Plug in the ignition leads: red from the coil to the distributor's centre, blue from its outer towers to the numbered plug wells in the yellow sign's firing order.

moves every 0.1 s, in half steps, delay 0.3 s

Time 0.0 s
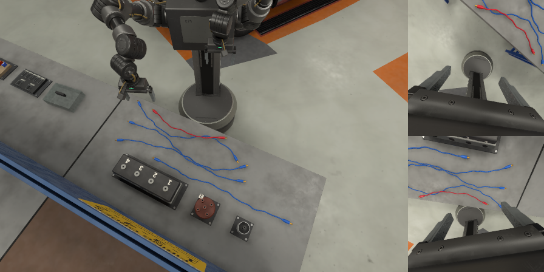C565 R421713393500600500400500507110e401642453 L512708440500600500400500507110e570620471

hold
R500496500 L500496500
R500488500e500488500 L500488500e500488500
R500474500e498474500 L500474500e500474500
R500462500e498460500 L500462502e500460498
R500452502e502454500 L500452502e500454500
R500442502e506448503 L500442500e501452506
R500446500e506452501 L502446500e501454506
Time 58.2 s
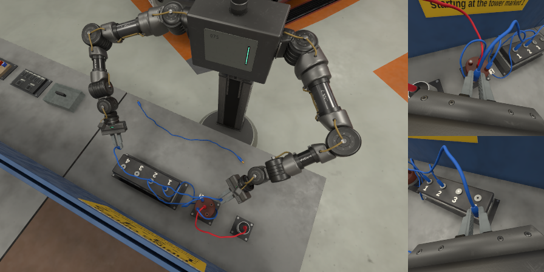C565 R386755346505563423400499493013e372683455 L508754282428558462453500588013e610681323

R499520435489512502500 L452518471e444520496
R500516453 L469514482e462516499
R502508478 L485506493e482508501
R503502494 Le494502501
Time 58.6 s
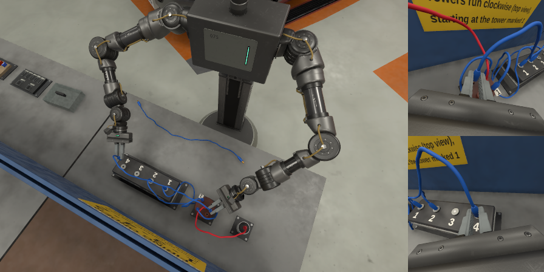C565 R386759333491550414401500511013e376694447 L496758273424550459452499588013e599689322

hold
hold
hold
hold
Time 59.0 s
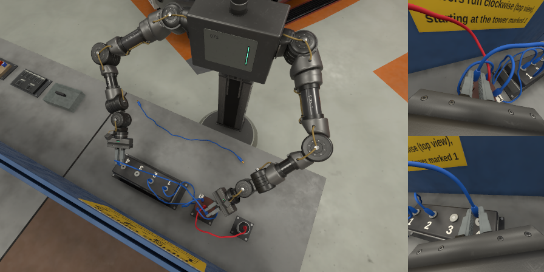C565 R387760330490550414401499511013e377695444 L494758272424550459452500588013e596690323

hold
hold
hold
R500500500
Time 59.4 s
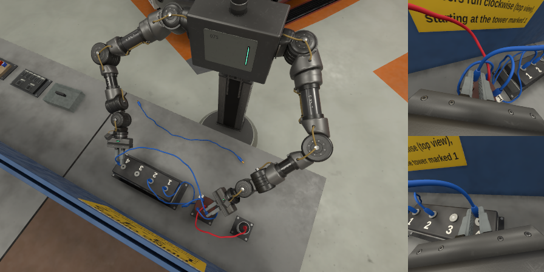C565 R386760330490550414401499511013e377695444 L494758272424550459452499588013e596690322

hold
hold
hold
hold
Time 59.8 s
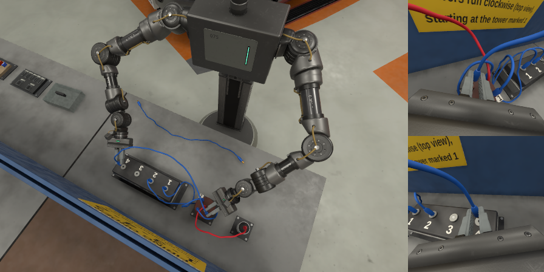C565 R386760330490550414401499511013e377695444 L494758272424550459452499588013e596690323

hold
hold
hold
hold
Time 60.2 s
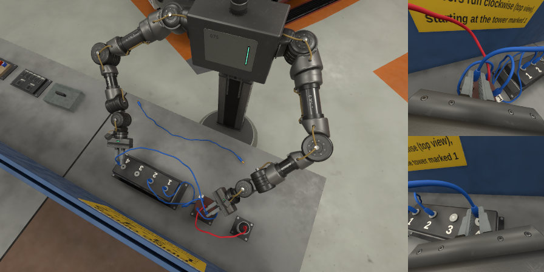C565 R386760330490550414401499511013e377695444 L494758272424550459452500588013e596690322

hold
hold
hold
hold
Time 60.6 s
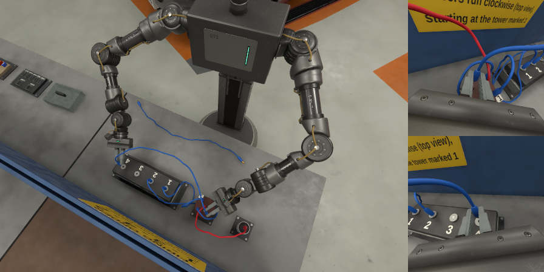C565 R386760330490550414401499511013e377695444 L494758272424550459452499588013e596690323

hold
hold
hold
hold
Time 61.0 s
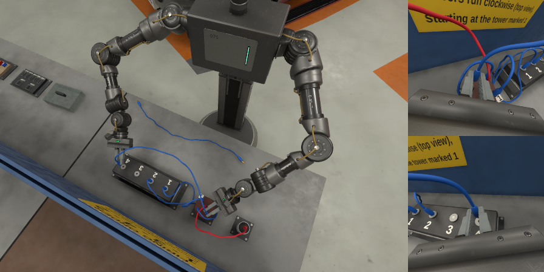C565 R386760330490550414401499511013e377695444 L494758272424550459452499588013e596690323

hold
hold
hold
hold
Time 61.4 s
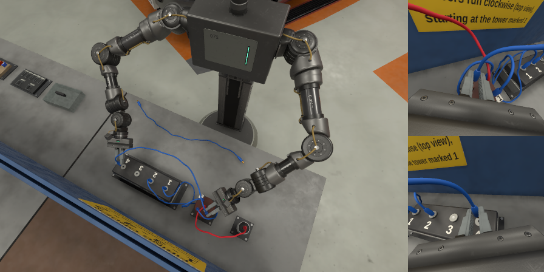C565 R386760330490550414401499511013e377695444 L494758272424550459452499588013e596690323

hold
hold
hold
R500508500 L502510500498500502500
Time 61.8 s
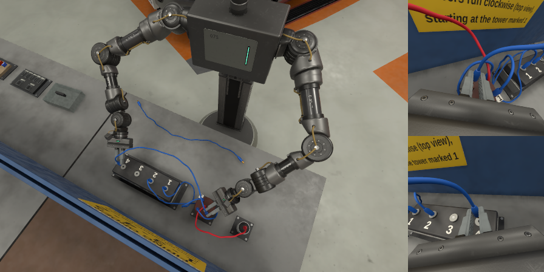C565 R386760330490550414401499511013e377695444 L494758272424550459452499588013e596690323

R500518500 L502520500
R500526500 L502528500
R502524498 L500524498
R500520498 L500522500
R500516500e503504492 L500516500
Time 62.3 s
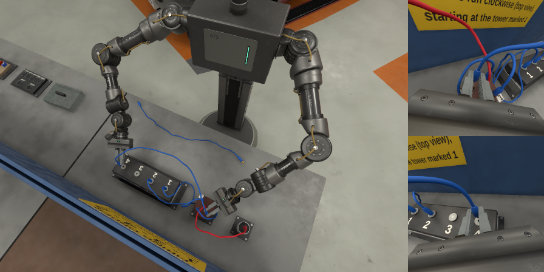C565 R386762330490550414401499511013e378697443 L494761272424550458452500588013e596693323

R500514502 L500514500
R500510500 L500512500
R500508500 L500508500
hold
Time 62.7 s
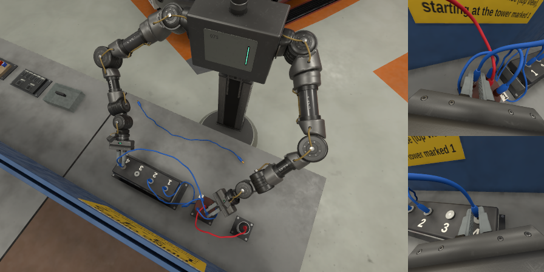C565 R386766329490550414401499511013e379699442 L494765272424549458452500588013e594696324

hold
hold
hold
R500516498 L500514500502500498500
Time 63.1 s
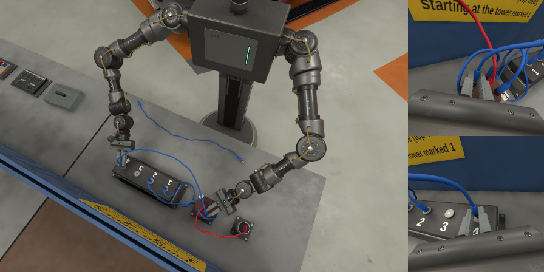C565 R386767330490549414401499511013e379699442 L494766272424549458452500588013e594696325

R500524498504500499500 L500524500503500496500e488504500
R500532498506500499500 L500530500503500494500e484502499
R500536498508500499500 L498532500
R500540498508500499500 L498538500505500493500
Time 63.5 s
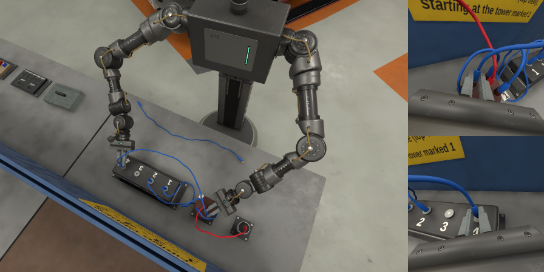C565 R387768330490549413401499511013e380700441 L494767272424549458452500588013e593697325

R500546498511500498500 L498542498508502491500
R500548498513498498500 L498540498508502491500
R500550498 L498544498
R500548498513498498500 L498544498508500489500
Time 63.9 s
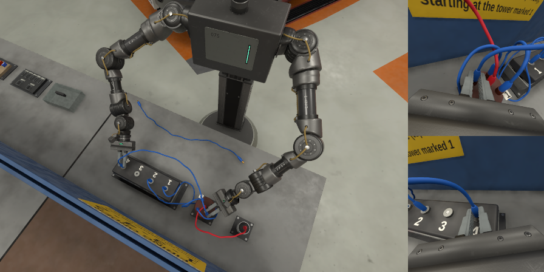C565 R387769330489549414401499512013e380701440 L494769272424549458451500587013e591698325

hold
R501544496
hold
hold
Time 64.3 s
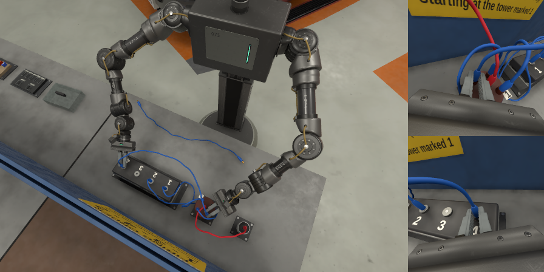C565 R387770330489550414401499512013e381701440 L494769272424550458452500588013e591698325

R501546496 L498548498
R501550496 L498550498
hold
R500548498
R500540498 L498540498508502491500
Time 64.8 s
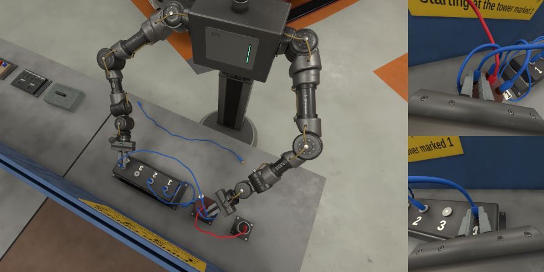C565 R387770330489550414401499512013e381702440 L494769272424550458452500588013e590698325

R500528498509498497500 L498530498505502493500
R500518498506498499500 L500520500505500495500
R500508498504498499500 L500510500503500496500
R500502500502500500500 L500502500502500498500
